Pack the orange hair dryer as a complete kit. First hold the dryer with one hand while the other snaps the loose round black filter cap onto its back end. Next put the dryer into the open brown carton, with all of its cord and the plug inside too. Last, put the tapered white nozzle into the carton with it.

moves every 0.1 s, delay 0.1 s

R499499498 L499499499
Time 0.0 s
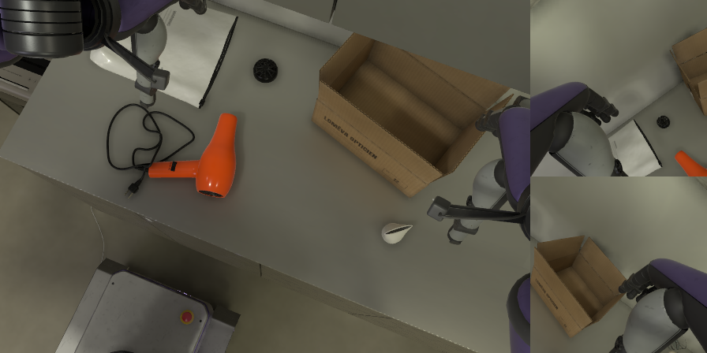C575 R589688302500600500537500593168t526482716i537682718m507683719r478684713l451681680e593687173 L460689361500600500463500407168t526519716i537318718m507317719r478316713l451319680e330645345

hold
Li502500500m501500500r500518502l500504502
Li503500500m502500500r501572489l503539511
Li504500500m503500500r503601448l510593492
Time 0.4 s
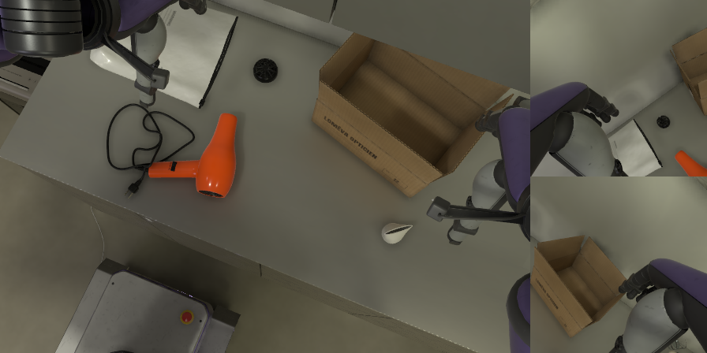C575 R589688302500600500537500593168t526482716i537682718m507683719r478684713l451681680e593687173 L460689362500600500463500407168t526518716i538318718m508317719r478332714l451324683e330645345

Lm503500500r504581408l512602442
Lr504534429l508559422
Ll502513444
Ll501499481
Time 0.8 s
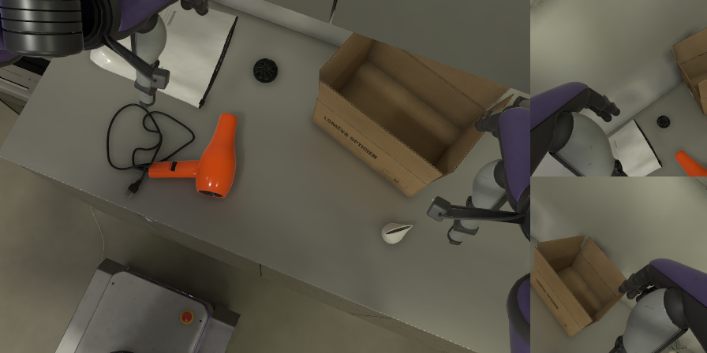C575 R589688302500600499537500593168t526482716i537682718m507683719r478684713l451681680e593687173 L460689361500600500463500407168t526519716i541318718m511317719r483431623l463434613e330645345

Lr500500496
Lr500500496l501500497
Ri501500500m501500500r500482502l500496502 Lr500500496
Ri503500500m502500500r501428488l503461511 Lr500500497l500499497
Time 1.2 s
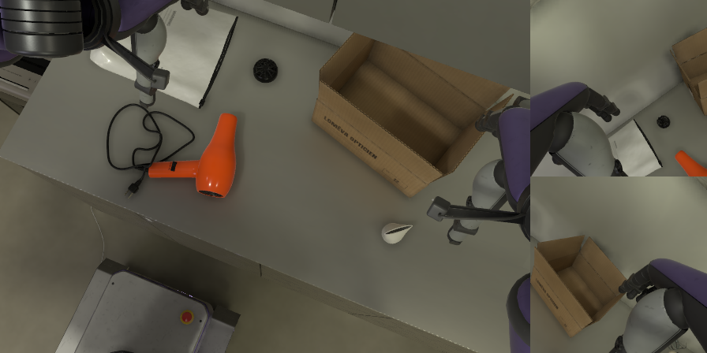C575 R589688302500600499537500593168t526482716i537682718m507683719r478678714l451679681e593687173 L460689362500600500463500407168t526519716i541318718m511317719r483431619l463433607e330645345

Ri504500500m503500500r503399448l510408492 Lr500499498l500499498
Rm503500500r504420408l513398442 Lr500499498l500499498
Rr504466429l508440422 Lr500499498
Rr501495469l502487443 Lr500499499
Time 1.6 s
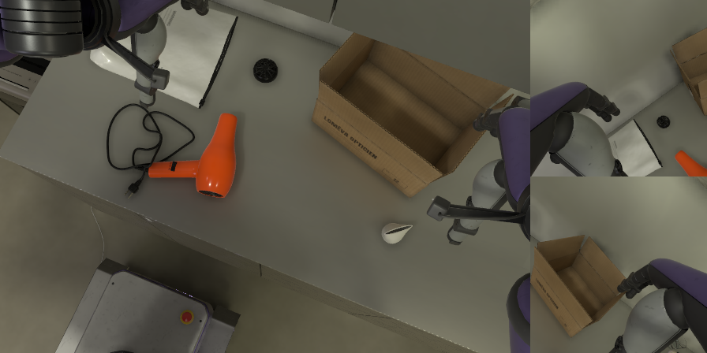C575 R589688302500600499538501593168t526481716i541682718m511683719r482570636l463568644e593687174 L460689362500600500463500407168t526519716i541318718m511317719r483431616l463432605e330645345

Rl500501480
Rt500501500i500498501m500499500r500501493l500502491 Lt500499500i500502501m500501500
R492504501501496500500t500509502i500488501m500491500 L502509496500503500500t500491502i500512501m500509500
R479511503503490501500t500514502i500486501m500488500 L507523493500507500500t500486502i500514501m500512500
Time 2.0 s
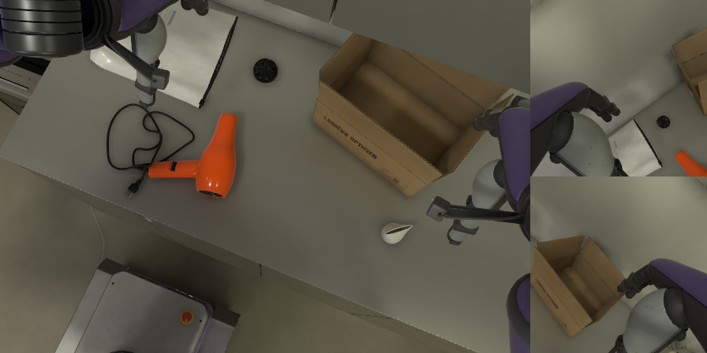C575 R588689302500600500535500594168t526484717i541677720m511680719r483570617l462568605e593687173 L461690361500600500461500408168t526516717i541323720m511320719r483430616l463432605e329646346

R469517506504486502500t500513501i501489500m500488500 L512537493500510500500t500487501i500511499m500512500
R465520507504484503500i501490500m500488500l501500500 L515544494500512500500i500510499m500512500e503533508
R464520508505483503500i500489500m500488500 L517545497500513499500i500512500m500512500e500535508
R463520507505482503500i500490500m500488500 L519543501500514498500i500513500m500512500e502536507
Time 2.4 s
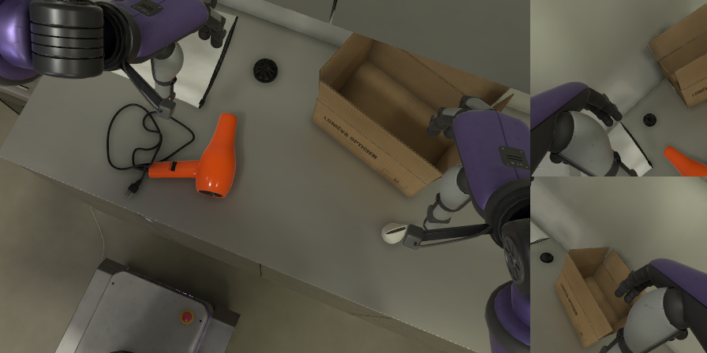C575 R573698306498600505512495599136t526499719i542660720m511662719r483570616l463568604e593692169 L467709359498600501445500416136t527501719i541341719m511338719r483430616l463432605e330657348

R462520506505482504500t500504498i500490499m500488500e498518505 L520543507499514498500t500496498i500513500m500512500
R462521508505483504500t500510500i500490500m500488500e498516505 L522541514500514498500t500490500i500512500m500512500
R463521508505483504500t500512500i500495500m500495500 L523537520500514497500t500488500i500513500m500512500
R462521507505482505500t500512500i500495500m500495500 L522535523500513497500t500488500i500512500m500512500
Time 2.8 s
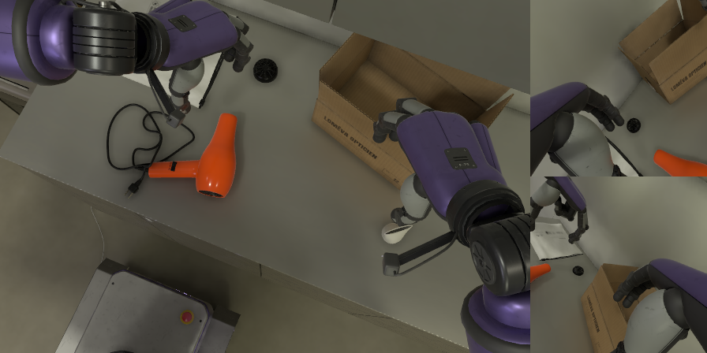C575 R556707310493599510484489598115t526507718i541648720m511648719r483570616l463568604e593698167 L477727365497600500427497431111t527493718i541358719m511354719r483430616l463432605e332669350

R463521508505482505500t500511500 L523531529501512496500t500489500i500505500m500512500
R464521508505483504500t500502500i500497500m500497500r500500499 L524528532501512496500t500489500i500504500m500505500
R463521508505483504500t501512500i499493500m500492499r500501496l500501497 L524525534501511496500t500489500m500505500
R462521508505483504500t500502500i500499500m500498500r500500499l501500500 L523524534502511496500t500489500e524525494
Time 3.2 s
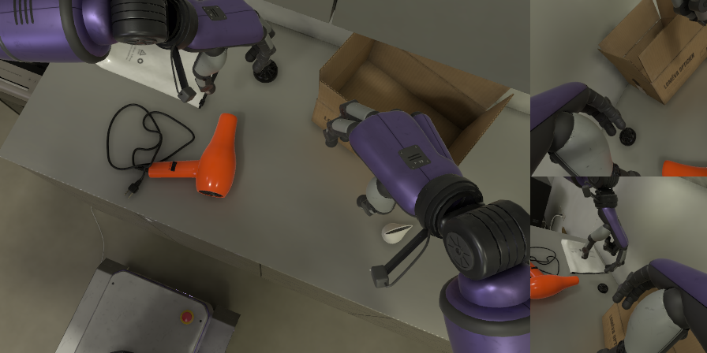C575 R539716314485598514458481589099t527517718i541643719m511643719r483570615l463569603e591706170 L488740379496600498415496448087t527478718i541366719m511364719r483430616l463432605e340680348

R463522508504483504500t500513499i500496500m500495499r500501497l501500498 L523525534503511496500t500498500i500502500
R463521508504482504500t499497500i501504500m500504501r500500502l500500502 L524525535503510495500t500489499i500507500m500507499r500499496l501499496
R463521509505482504500l500500502 L521523532503509495500t500499500i501500500m500501500r500499500l501500500
R462522509505483504500t500494500i500504500 L517519527503507496500t500488499i500504500m500504499r500500498l500500498
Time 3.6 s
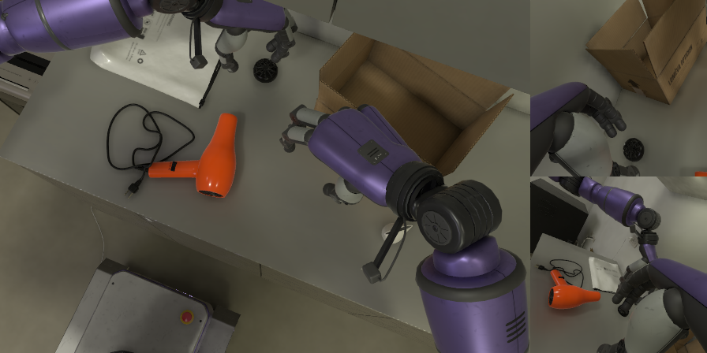C575 R522726318477596516436473572097t526520718i542644719m511644720r483570615l463569604e588717180 L499751394497600497406496466072t527469717i541370719m511370719r483429614l463431603e355687343

R462521509504483503500m500501500 L511511516504504496500t500501500i500497500m500496500r500500502l500500502
R463520509504483503500e482526540 L504504506l500500501
R462520509504483503500e481524540 Lm500497501
R462521509504483503500 Li500499500
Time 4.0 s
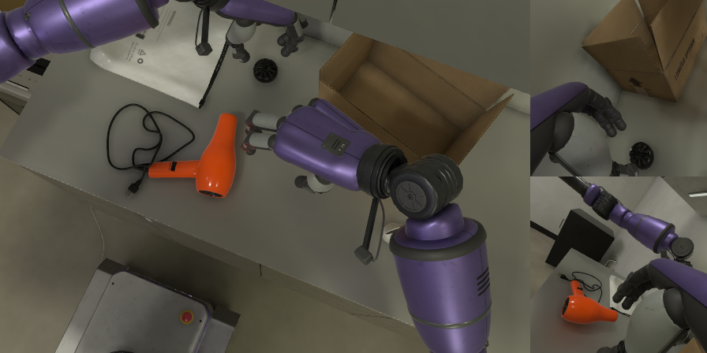C575 R507735322470594515422467553100t526519718i541645719m511645720r483570616l463568604e583725190 L502755399499600499405498470075t526469717i541368719m511367719r483429615l463432604e360689341

R463521509504483502500
R463521509505483502500 L500499498500500500500
R466518508504485502500
R470515507503487502500
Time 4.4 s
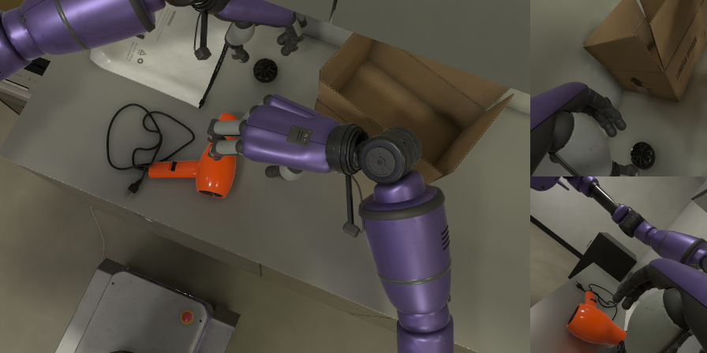C575 R490744326463592512412461527100t526519718i541645719m511645720r483570616l463568604e575735205 L502755399500600500405500469076t526469717i541367719m511367719r483429615l463432604e357690342

R480510504502492501500
R491504501
hold
R502497498501501500500
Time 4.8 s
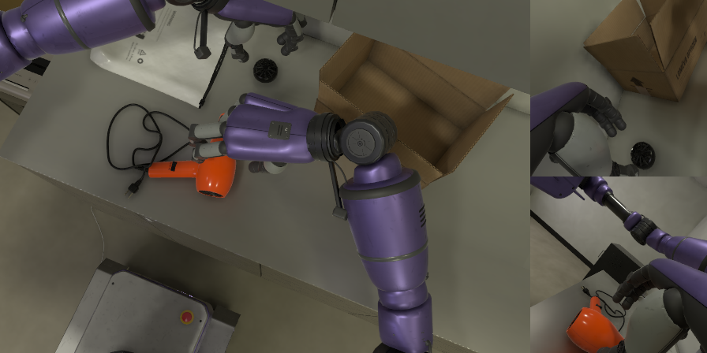C575 R483748328460591509410459516100t526519718i541645719m511645720r483570616l463568604e568739214 L502755399500600500405500469076t526469717i541367719m511367719r483429615l463432604e358690342

hold
hold
hold
hold
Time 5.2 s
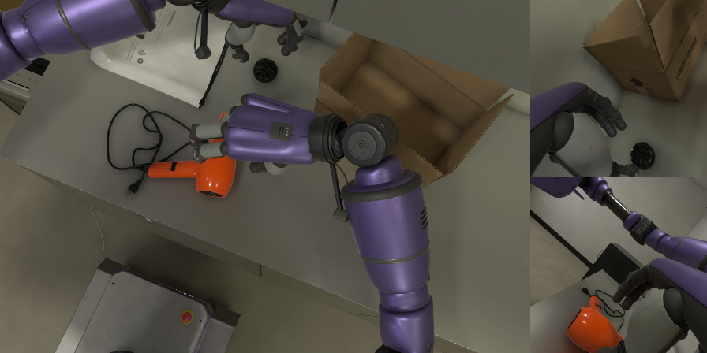C575 R484748328460591510410459517100t526519718i541645719m511645720r483570616l463568604e569739213 L502755399500600500405500469076t526469717i541367719m511367719r483429615l463432604e358690342

hold
R500498499 L498497497
R499498498
R499498498
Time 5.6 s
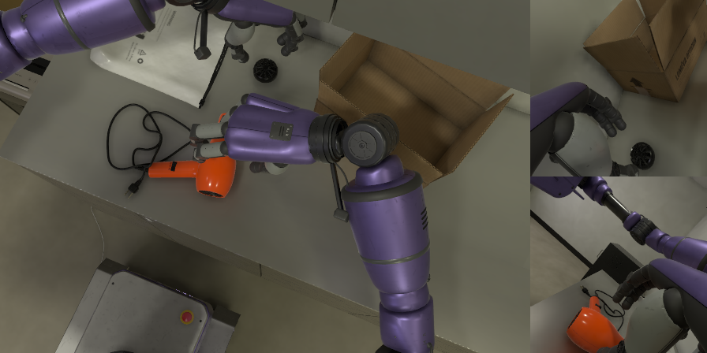C575 R484748328460591510410459517100t526519718i541645719m511645720r483570616l463568604e569739213 L502754398500600500405500469076t526469717i541367719m511367719r483429615l463432604e358690342

hold
hold
R494511500 L501514497
R489524501e491510505 L503528496
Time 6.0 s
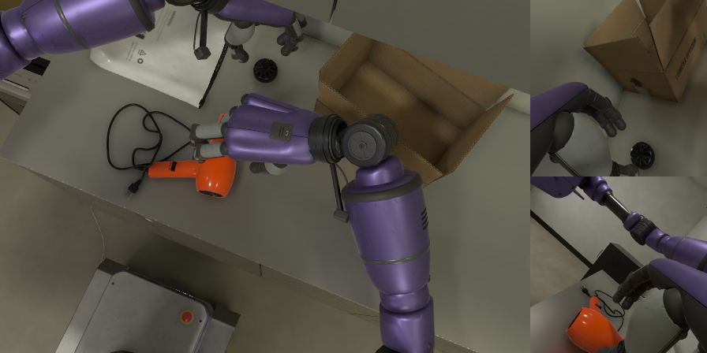C575 R483748328460591511410459517100t526519718i541645719m511645720r483570616l463568604e569739213 L502755399500600500405500469076t526469717i541367719m511367719r483429615l463432604e357690342

R488530502 L503532496e518517490
R490525502500501500500 L502524498e515509491
R490520500 L500516497e514505492
R491517500 L499512496e514506493
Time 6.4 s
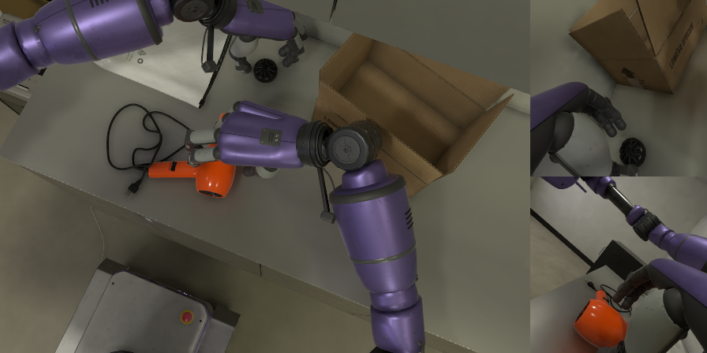C575 R478760329461591510410459517100t526519718i541645719m511645720r483570616l463568604e567743212 L503768398499600499405499469076t526469717i541367719m511367719r483429615l463432604e359694341

R492518501 L499514498
R492516501 L499515499
R495508500 L499508498
R498502499
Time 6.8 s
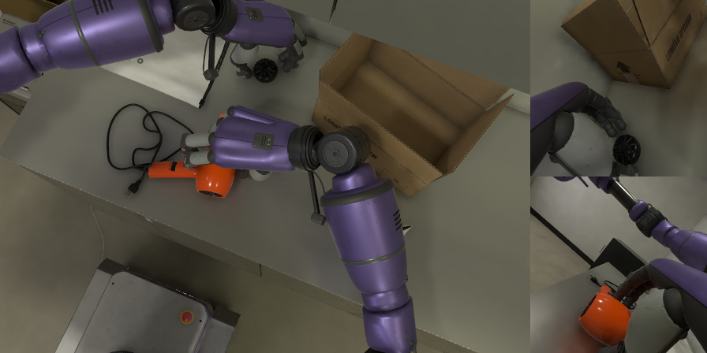C575 R475767330461591510410460517099t526519717i541645719m511645720r483570616l463568604e564747212 L503774398500600500405500469076t526470717i541368719m511367719r483429616l463432604e359696341

L499501498i500499500
Lm500499500
hold
R500500499 L499498498
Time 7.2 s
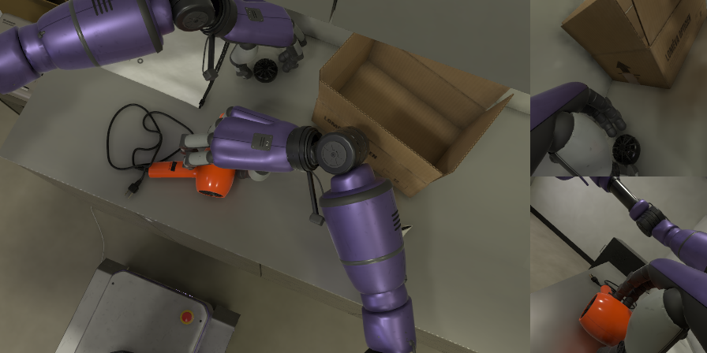C575 R475768330461592510410460517099t526520717i541645719m511645720r483570616l463568604e564747212 L503774398500600500405500469076t526470717i541368719m511367719r483429616l463432604e359696341

Rt500504500i500496500m500495499 L499496498t500496500i500503500m500504500
Rt500505500i500495500 L499495498t500495500i500504500
Rt500505500i500495500m500495500 Li500504500m500505500
Rt500504500i500501500m500496500 Lt500496500i500504500m500505500
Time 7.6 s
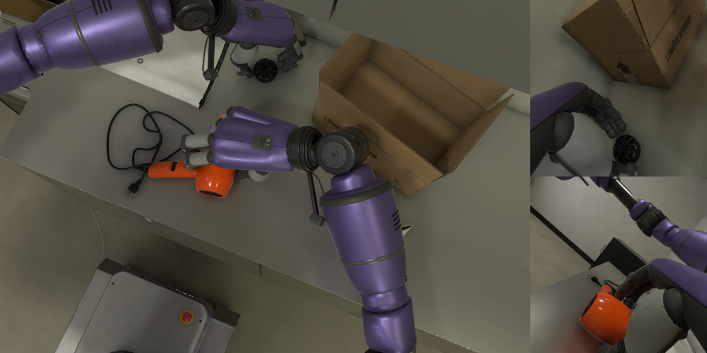C575 R475768330461591510410460517092t527523717i541642719m511640719r483570616l463568604e564747212 L503773397500600500405500469069t526466717i541371719m511371719r483429616l463432604e358696341

Rt500504500i500501500m500496500 Li500504500m500505500
Rt500504500m500495500 Lt500497500i500504500m500505500
Rm500496500 Lt500497500i500504500m500505500
Rt500498500m500496500 Lt500497500i500504500m500505500
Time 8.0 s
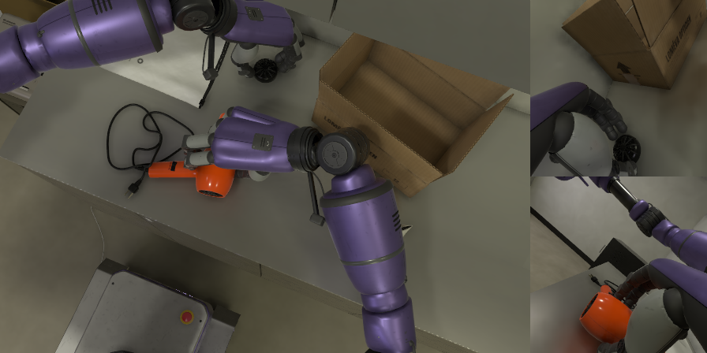C575 R475768330461591510410459517085t527527718i541642719m511635719r483570616l463568604e564747211 L503773397500600500405500469059t527462717i541376719m511377719r483429616l463432604e359696341

Rt500505500i500497500m500498500r500500499l501500499 Lt500496500i500504500m500505500
Rt501518498i499491499m500493498r500500495l501501496 Lt500496500i500504500m500505500
Rt502530495i499485499m500488497l501501495 Lt499501500i500504500m501500500
Rt502532494i499486499m500485496r500500495l501501496 Li500499500m500499500
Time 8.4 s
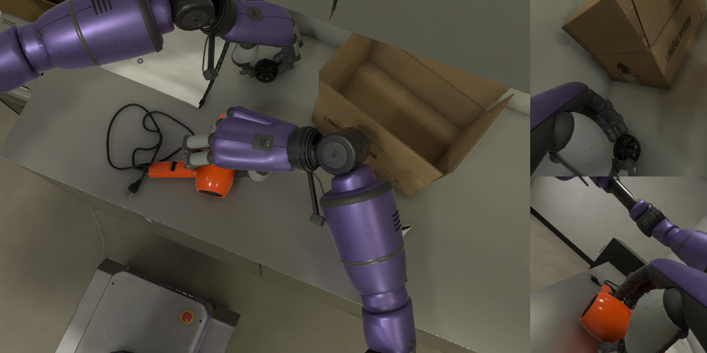C575 R475768330461591510410459517081t527529717i541639719m511634719r483571613l463569601e564747211 L503773397500600500405500469052t527460718i541381719m511382720r483429616l463432604e359696341

Rt502533494i499484499m500483496r500500495l501501496 Lt500488498i500503499m500506498r500500498l501500498
Ri499484498r500501495l501501496 Lt502475495i499509498m499512496r500500495l501499495
Rr500501495l500501496 Lt503467492i498515496m499516494r500500495
Rr499501495l500501496 Lt502469492r500500495l501499496
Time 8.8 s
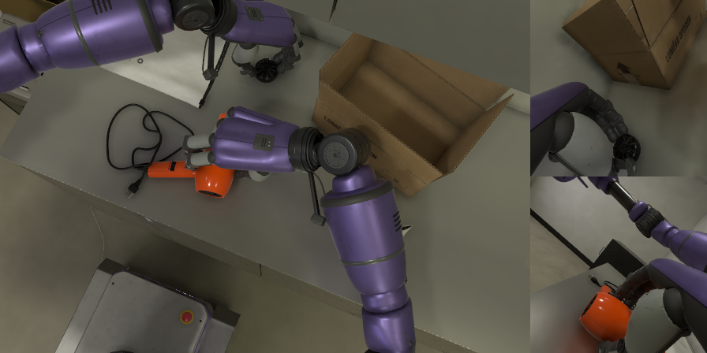C575 R475768330459591510411458517079t527530717i542638719m511634719r483571606l463571596e564748211 L503773397500600500405500469048t527457717i541382719m511383719r483430612l463431601e358696341

R499496499r499501495l500501496 L498496499t502469492i498515496m500517494r499499495l501499496
R499481499r499501495l500501496 L493484498r499499495l501499496
R499463500499501499500 L486470496501501499500r500499495l500499496
R498452499495503501500i498487499m499482495r500502498l500501498 L473463494501501498500r500499495l500499496
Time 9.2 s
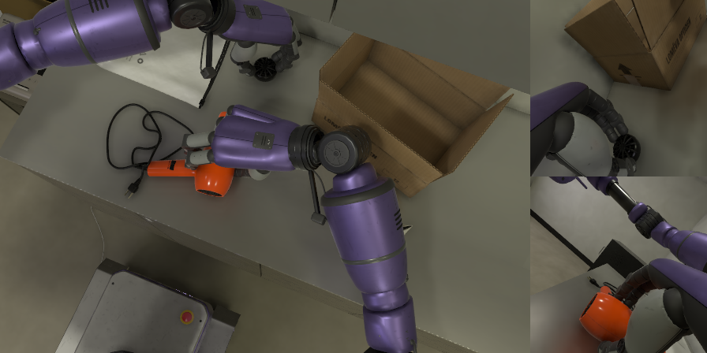C575 R475761330460591510411459518079t527530717i542637719m511633719r482572600l462572590e565745213 L501767397501600501405501469048t527457717i541383719m511383719r483429605l463429595e353693343

R497453498491505503500 L462466492501501497500e464493516
R497469499488506505500r500503499 L458469492500502498500r499499496l500499496e460493514
R497485499486507507500e497496510 L459469492499503498500e463497510
R497494498485508507500 L461468489498503499500t501469492r499498497l500499498e468497507
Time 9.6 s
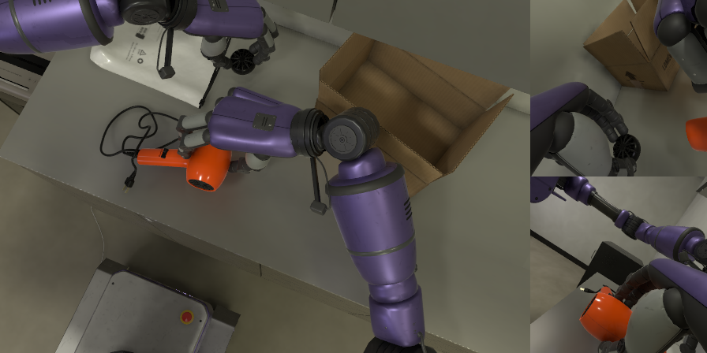C575 R473747329455589496415459533079t527530717i541637719m510633719r483575598l461573589e566739218 L484753393507600506405509472048t527457717i541383719m511383719r483428599l462428590e328688352

R498495498485509507500 L461467486498502500500
R497495497486508507500 L462466483499502500500i498514497r500497499
R497495497486508507500 L464467481499503500500
R497495498486509507500 L467466479498503500500
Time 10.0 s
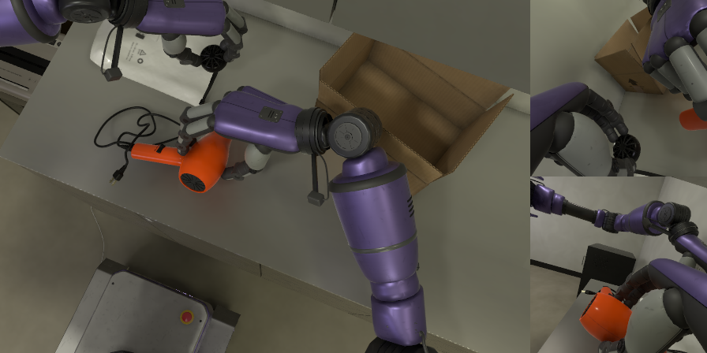C575 R472746327446583483424461551079t527530717i541637719m510633719r483575598l461573589e566739217 L470740387512599508405514474048t526457717i541383719m511383719r482426598l461427589e311685354

R498496498486509507500 L468466478498503500500e478492500
R498495497486508507500 L468466476499503500500e477490499
R497495497486508506500 L468467474500503499500e477493498
R496495497486508506500 L471469469500503499500e477494497
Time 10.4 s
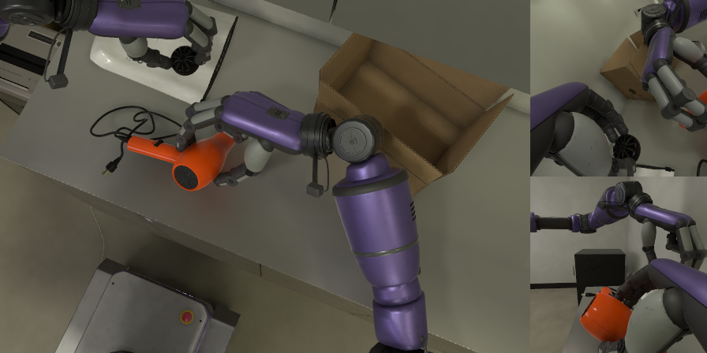C575 R470743326434570471437469571079t527530717i541637719m510633719r483575598l461573589e567740214 L455724376518598510405520478047t526457717i541383719m511383719r483425598l461427589e289680353

R496496496486508506500 L475471465500503499500
R498497496486508506500 L481475459500503499500
R498497496486508507500 L486480455500504499500
R497496496486508507500 L492485451500504498500e495498499
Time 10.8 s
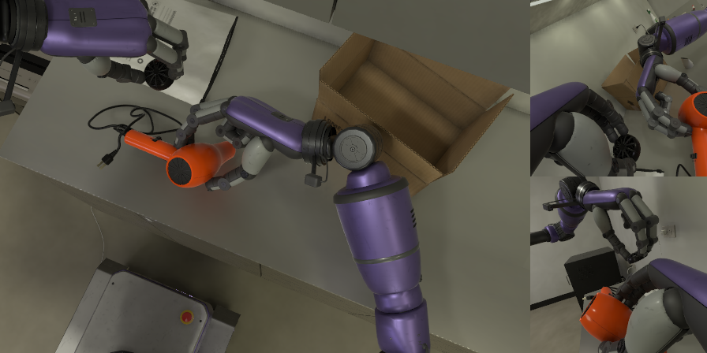C575 R468742324424555465448482584079t526530717i541637719m510633719r483575598l461573589e569741209 L446713359524596513405526482047t526457717i541383719m511383719r483425598l461427589e278677351

R497496495486508506500 L497489449500504498500
R498497495486507506500 L502494448500503498500
R498500496488507506500e501503498 L506497447500503498500
R498510498493504504500 L508500447501504498500
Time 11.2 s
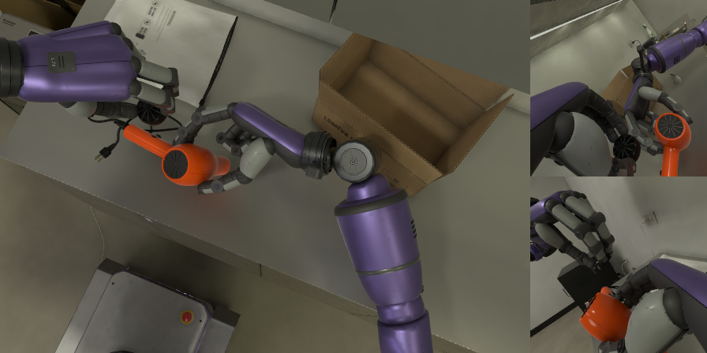C575 R466740323417541463458496591079t526530717i541637719m510633719r483575598l461573589e570742205 L446709340530594514406532485047t526457717i541383719m511383719r483425598l461427589e276676350

R499518498497502502500 L508500449501504498500e518505504
R499512498 L508499455500503498500e518501503
L506499463500503499500e516505503
L503499478e509506502
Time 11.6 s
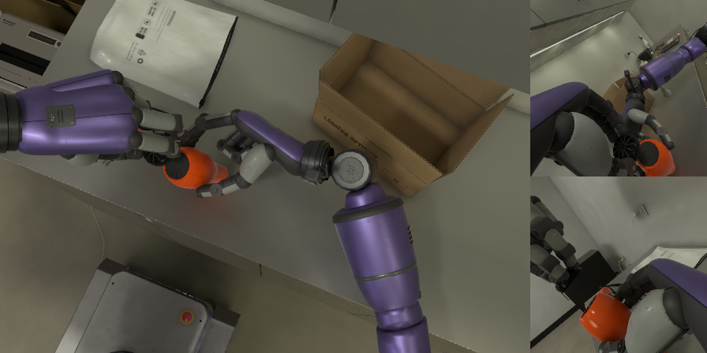C575 R466746322414537464461500592079t526530717i541637719m510633719r483575598l461573589e571745202 L450709320534593516407536489047t526457717i541383719m511383719r483425598l461427589e283677352

L500501492
hold
hold
R500498499500500500500
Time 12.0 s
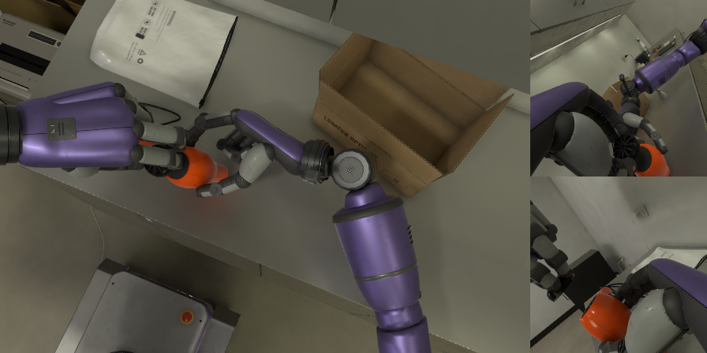C575 R466746323415537464461500592079t526530717i541637719m510633719r483575598l461573589e571744202 L451710316534593515407536491047t526457717i541383719m511383719r483425598l461427589e286676352

hold
hold
hold
hold
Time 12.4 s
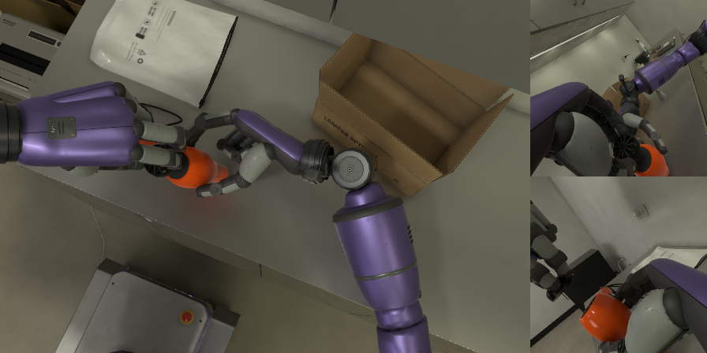C575 R466746323415538464461500592079t526530717i541637719m510633719r483575598l461573589e571744202 L451709316534593515407536491047t526457717i541383719m511383719r483425598l461427589e285676352

L500500498
hold
hold
hold
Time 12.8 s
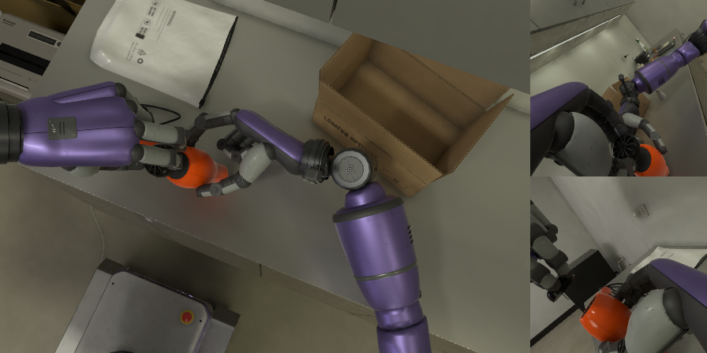C575 R466746323415538464461500592079t526530717i541637719m510633719r483575598l461573589e571744202 L451710316534593515407536491047t526457717i541383719m511383719r483425598l461427589e286677352

hold
hold
hold
hold
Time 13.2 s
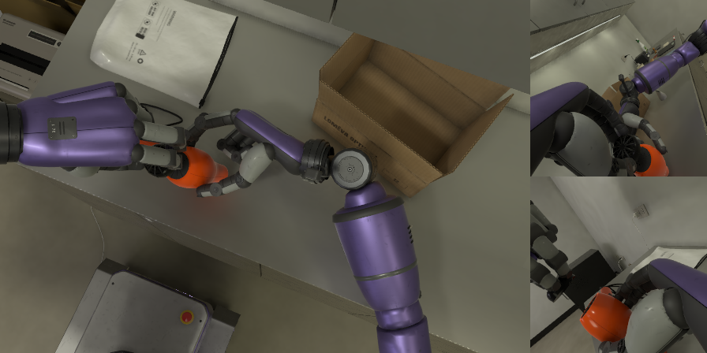C575 R466746323415538464461500592079t526530717i541637719m510633719r483575598l461573589e571744202 L451710316534593515407536491047t526457717i541383719m511383719r483425598l461427589e286677352

hold
hold
hold
hold
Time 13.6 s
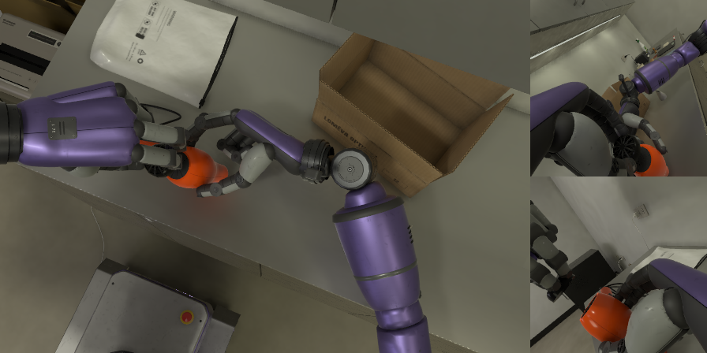C575 R466746323415538464461500592079t526530717i541637719m510633719r483575598l461573589e571744202 L451710316534593515407536491047t526457717i541383719m511383719r483425598l461427589e286677352

hold
hold
hold
R500502499 L502512500501500499500
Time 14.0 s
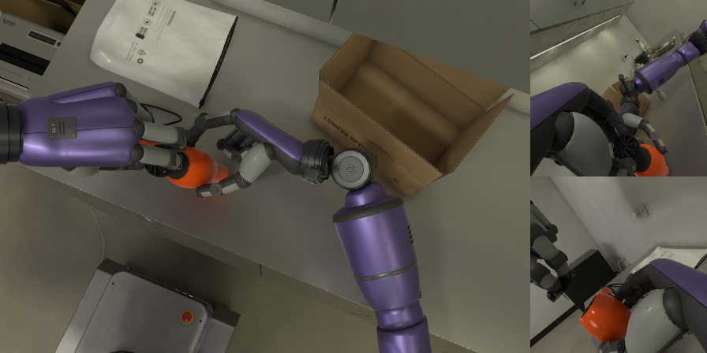C575 R466746323415538464461500592079t526530717i541637719m510633719r483575598l461573589e571744202 L451710316534593515407536491047t526457717i541383719m511383719r483425598l461427589e286677352

R500506499 L505526502501500498500
R500505499 L506533502500500498500
L506529502500500498500
L504519499500500498500
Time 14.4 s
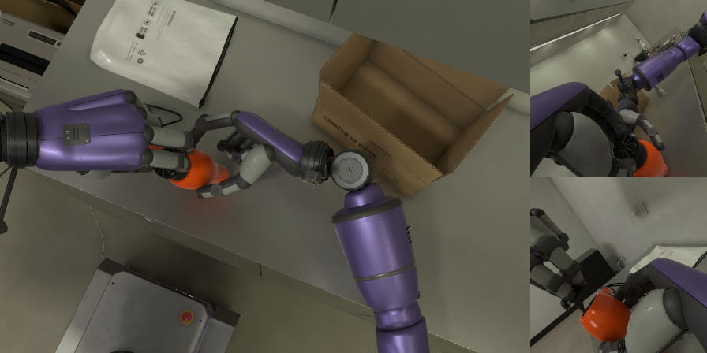C575 R466748323415537464461500592079t526530717i541637719m510633719r483575598l461573589e570745202 L453721318536592515408538491047t526457717i541383719m511383719r483425598l461427589e286685352

L503511499
L503508500e500508500
L503508499
L503508499
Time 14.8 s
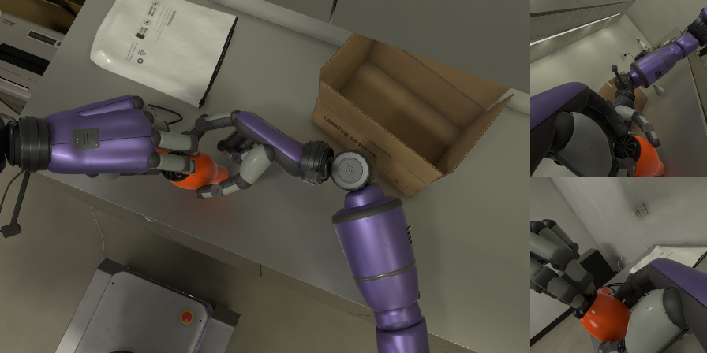C575 R466748323415538464461500592079t525530717i541637719m510633719r483575598l461573589e570745202 L455726318538591515408539491047t526457717i541384719m511383719r483425598l461427589e286691352

R499498499 L503510500
L504513501
L505516502500500501500t503468492
L504516502
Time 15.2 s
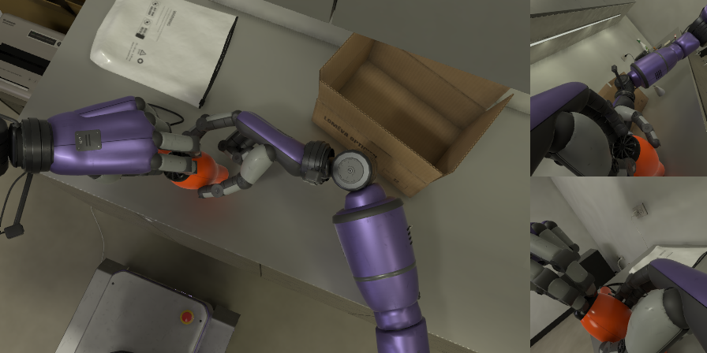C575 R466748323415538464461500592079t525530717i541637719m510633719r483575598l461573589e570745202 L456727318538591516409540491047t526457717i541384719m511383719r483425598l461427589e287692352

hold
L504516502
hold
hold
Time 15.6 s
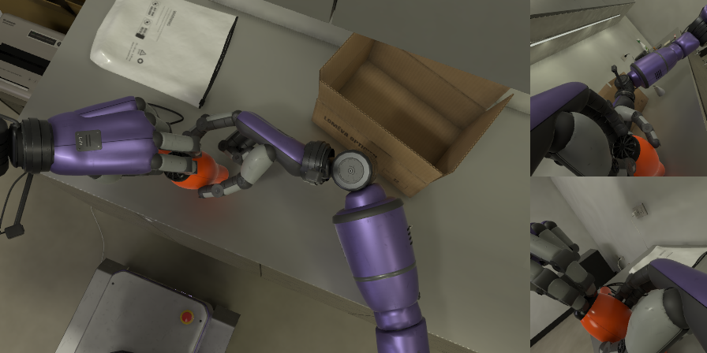C575 R466748323415537464461500592079t525530717i541637719m510634719r483575598l461573589e570745202 L456727318538591516409540492047t526457717i541384719m511383719r483425598l461427589e287692352

L502511501
L500506500
L498501499
L497497498
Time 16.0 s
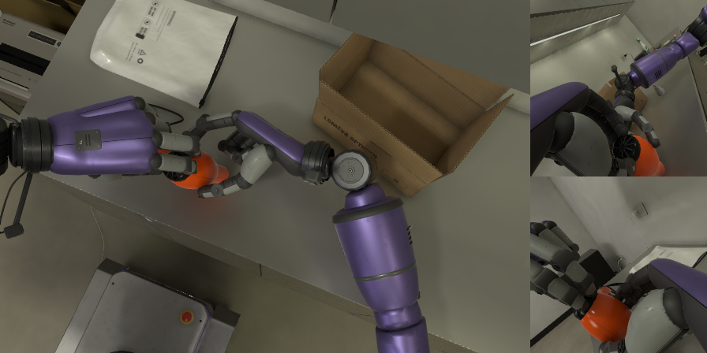C575 R466748323415537464461500592079t525530717i541637719m510633719r483575598l461573589e570745202 L455726319538591516408539491047t526457717i541384719m511383719r483425598l461427589e287692352

L498497498
L499497498
hold
R500499499
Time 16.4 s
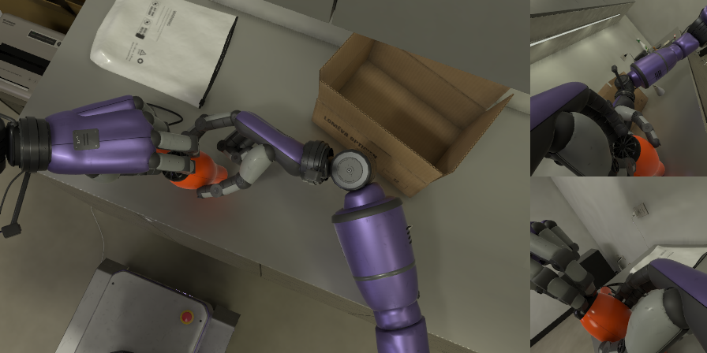C575 R466748323415537463461500592079t526530717i541637719m510633719r483575598l461573589e570745202 L455726318538591515408539491047t526456717i541383719m511383719r483425598l461427589e286692352

hold
hold
L499497498
L498496498
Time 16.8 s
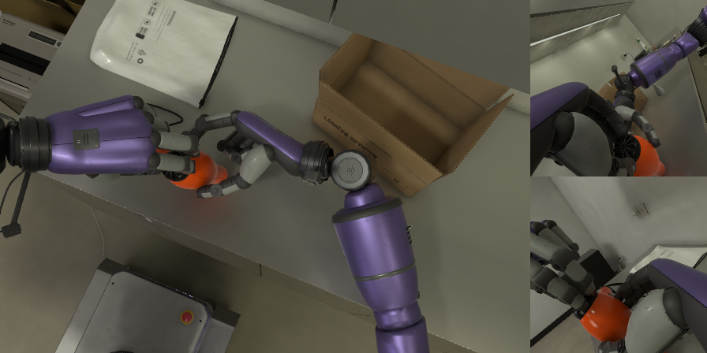C575 R466748323415537463461500592079t526530717i541637719m510633719r483575598l461573589e570745202 L455726318537591515408539491046t526456717i541383719m511383719r483425598l461427589e286691352

hold
hold
hold
Lt502477494i499510497m500513495
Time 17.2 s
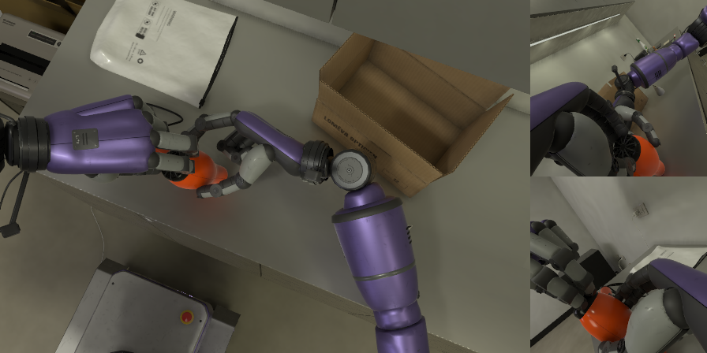C575 R466748323415537463461500592079t527530717i541637719m510633719r483575598l461573589e570745202 L455726318537591515408539491046t526456717i541383719m511383719r483425598l461427589e286691352

L499498498t501492498i500503499m500504498
Lt500501500i500499500m500499500l500500501
Lt500502500i500498500m500498500l500500501
Lt500504500i500496500m500496500l501500500
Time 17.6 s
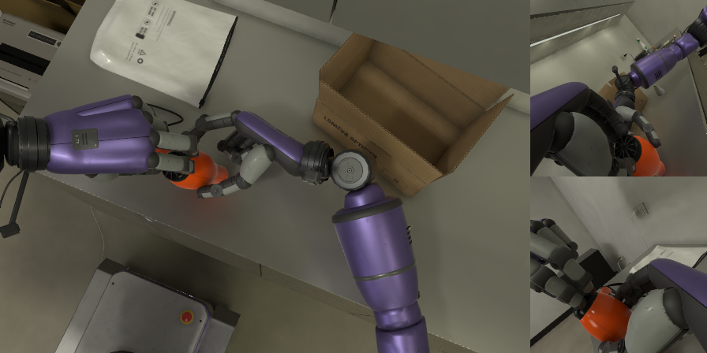C575 R466748323415537464461500592079t526530717i541637719m510633719r483575598l461573589e570745202 L455725318537591516408539491048t526457717i542382719m511382719r483425598l461427590e286691352

L500500499t500505500i500495500m500495500l501500500
Lt500509500i500490500m500489500r500501503l501503506
Lt500507500r500504511l500501506
Lt500504500i500494500r500502507l501501507
